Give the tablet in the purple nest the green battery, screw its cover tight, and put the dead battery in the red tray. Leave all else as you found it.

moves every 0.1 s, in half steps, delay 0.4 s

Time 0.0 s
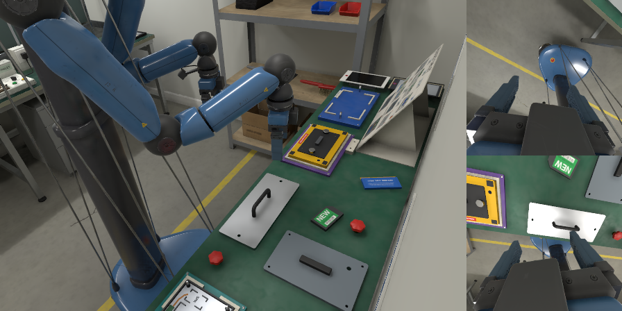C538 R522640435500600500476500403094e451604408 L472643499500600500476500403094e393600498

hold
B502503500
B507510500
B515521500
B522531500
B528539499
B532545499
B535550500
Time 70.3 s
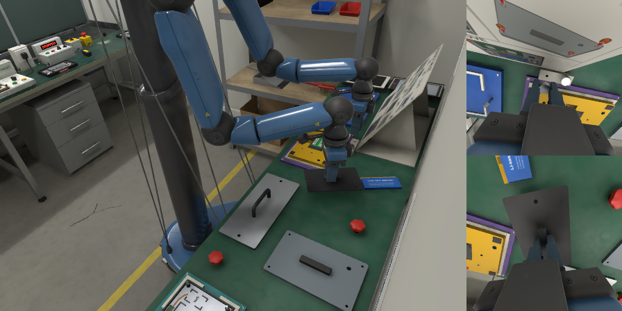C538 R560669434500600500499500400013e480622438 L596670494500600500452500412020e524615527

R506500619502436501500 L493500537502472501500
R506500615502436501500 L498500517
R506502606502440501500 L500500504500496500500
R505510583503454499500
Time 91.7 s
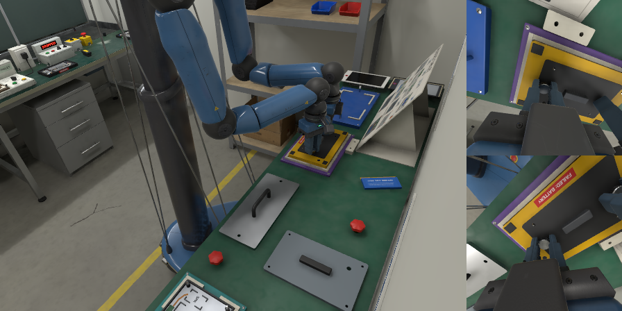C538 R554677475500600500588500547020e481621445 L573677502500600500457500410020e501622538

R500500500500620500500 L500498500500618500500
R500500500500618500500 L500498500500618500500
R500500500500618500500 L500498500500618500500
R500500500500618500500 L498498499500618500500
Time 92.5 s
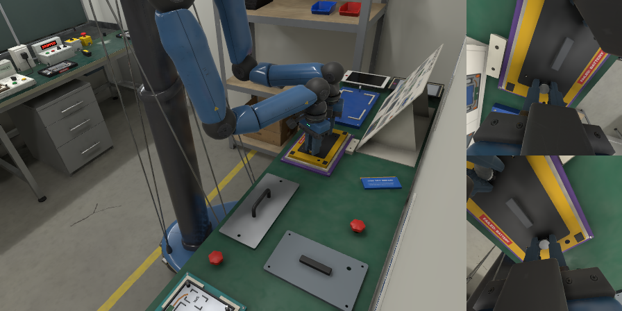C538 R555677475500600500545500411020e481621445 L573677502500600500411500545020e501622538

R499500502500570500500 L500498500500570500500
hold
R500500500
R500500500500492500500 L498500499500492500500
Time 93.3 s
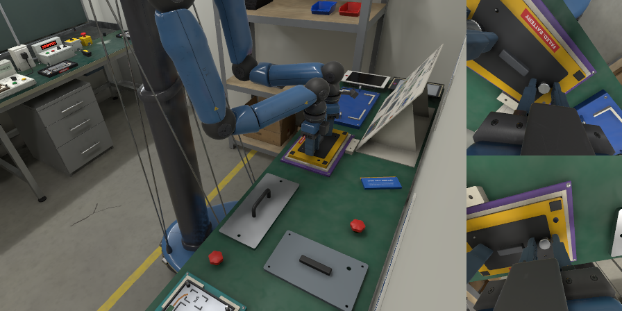C538 R554677475500600500442500419031e480621444 L573677502500600500498500600031e501622538

R500500500500382500500 L499500502500382500500
R500500500498382499500 L499500502500382500500
R500500500498382499500 L500498500500382500500
R500500500500382500500 L500498500500382500500
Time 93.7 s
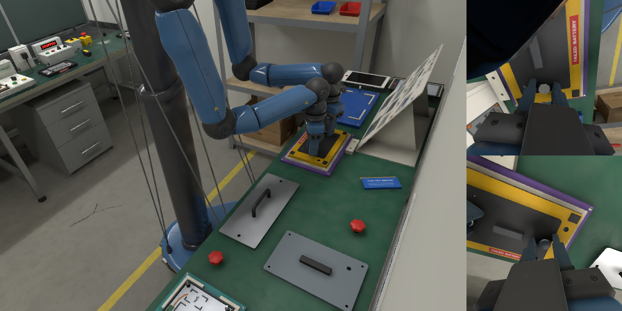C538 R555677475500600500507500400031e481621445 L573677502500600500435500576031e501622538

R500498500500382500500 L500500500500382500500
R500498500500382500500 L500500500499382502500
R498500499500382500500 L500500500500382500500
R500500500500390500479 L500500500500390500479
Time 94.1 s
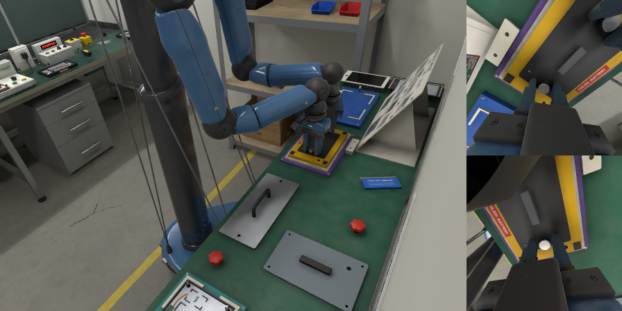C538 R555677475500600500582500443031e481621445 L573677502501600500400501496031e501622538

R500500500500432500500 L498500499500432500500
R500500500500476500500 L500498500500476500500
hold
hold
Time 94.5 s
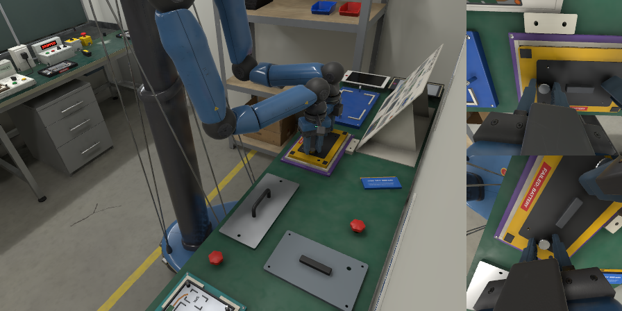C538 R555677475500600500596500528031e481621445 L573677502500600500440500420031e501622538

hold
R500498500500508500500 L500498500500508500500
R500498500500550500500 L500498500500550500500
R500500500500594500500 L500498500500594500500
R500500500500614500500 L498498499500614500500
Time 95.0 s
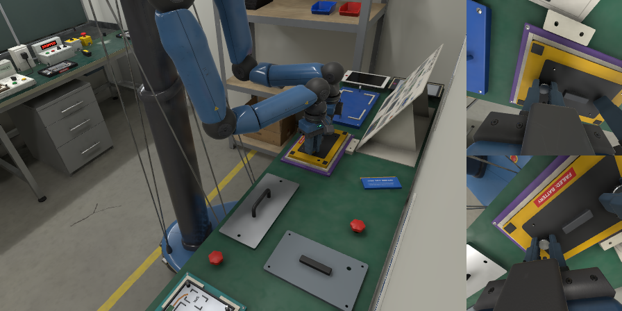C538 R554677475500600500588500547020e481621445 L573677502500600500457501410020e501622538

R500500500500618500500 L498498499500618500500
R500500500500618500500 L498498499500618500500
R500500500500618500500 L500498500500618500500
R500500500500618500500 L498498499500618500500
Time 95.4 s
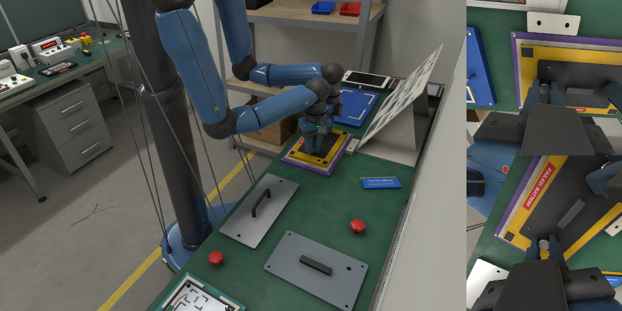C538 R554677475500600500599500512020e481621445 L573677502500600500428501431020e501622538

R500500500500618500500 L498498499500618500500
R500500500500618500500 L498498499502618501500
R500500500500618500500 L500498500502618501500
R500500500500618500500 L498498499500618500500
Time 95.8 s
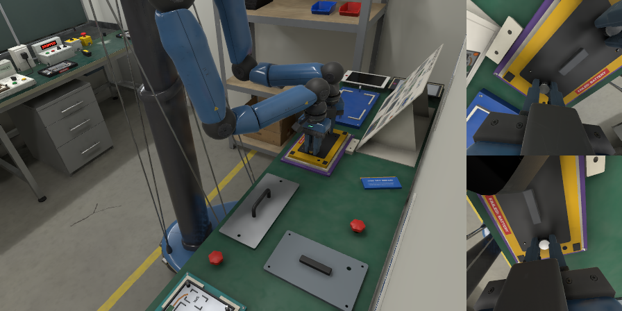C538 R554677475500600500572500430020e481621444 L573677502501600500401501513020e501622538

R500500500500610500511 L498498499500610500511
R500500500500568500500 L498498499500570500500
R500500500500524500500
hold
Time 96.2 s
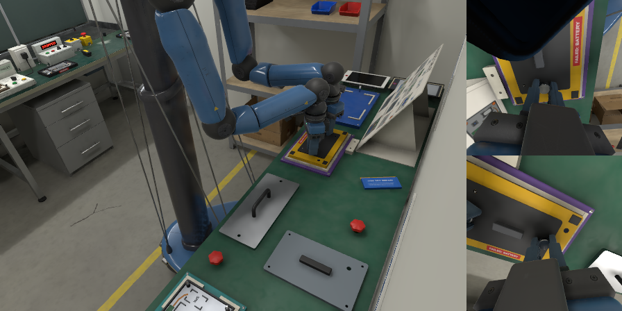C538 R554677475500600500490500400020e480621444 L573677502500600500448500586020e501622538

R500498500
L500500500
hold
hold
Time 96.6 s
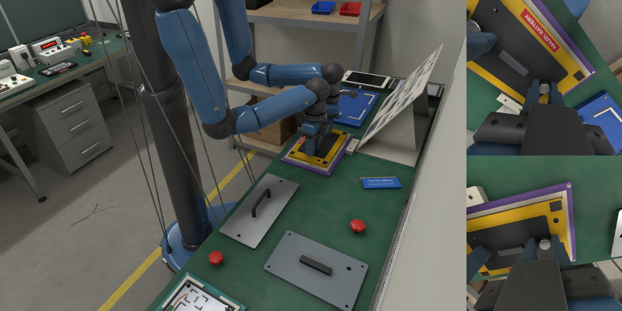C538 R555677475500600500441500419031e481621445 L573677502500600500499500600021e501622538

R499500502500450500500 L500500500500450500500
R499500502500400500500 L500500500500402500500
R498500499500384500500 L500500500500384500500
R498500499500382500500 L500498500500382500500
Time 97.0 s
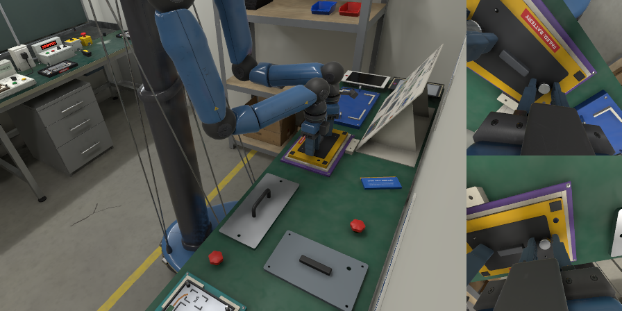C538 R555677475500600500441500419031e481621445 L573677502500600500499500600031e501622538

R500500500500382500500 L500498500500382500500
R500498500500382500500 L500500500500382500500
R500498500500382500500 L499500502500382500500
R500500500500382500500 L499500502500382500500
